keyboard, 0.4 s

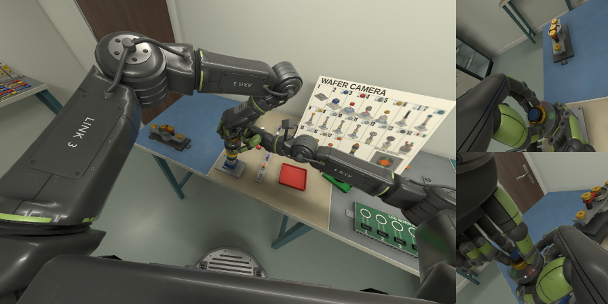R 20 395 366, -91 39 -11, -12 0 99, 34, tips 14 14 124, 14 82 126, 6 45 63, -10 43 56, -21 42 51. L 18 360 365, -3 100 -1, 100 3 -6, 25, tips 16 -27 124, 24 -68 125, 6 -67 125, -10 -40 60, -21 -39 55. Base. Head 6 50. Camera 544, 0 77 63, 100 0 0

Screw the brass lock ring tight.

R> x15 thumb 0 1 0 index 0 -1 0 L> d2 s1 e42 x15 thumb 1 -3 -1 index 0 1 0 middle 0 2 0 ring 0 -1 -2 little -1 -1 -3
